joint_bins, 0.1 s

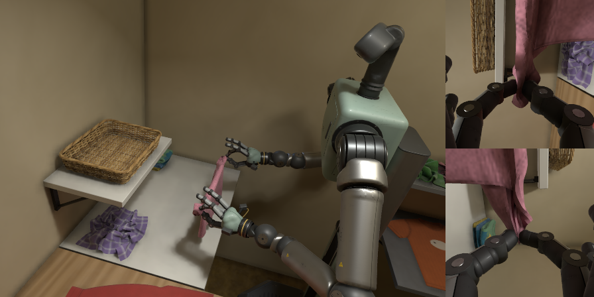R joints -35 15 -14 124 9 -4 4, 471 -165 1078, 97 19 -12, 11 3 99, 0, tips 0 -11 143, 23 78 145, 0 6 143, -23 78 145. L joints -12 55 -54 122 49 -7 28, 472 210 1084, 97 -24 -10, -9 3 -100, 0, tips 0 11 145, 23 -77 146, 0 -7 147, -23 -78 145. Torso joints 935. Base. Camera 309 959 1833, 14 -83 -53, -96 -25 13

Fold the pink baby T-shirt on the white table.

120 127 127 132 131 129 125 0 128 128 128 128 128 128 128 128 128 128 128 128 125 130 122 131 135 129 124 0 128 128 128 128 128 128 128 128 128 128 128 128 128 128 128 128
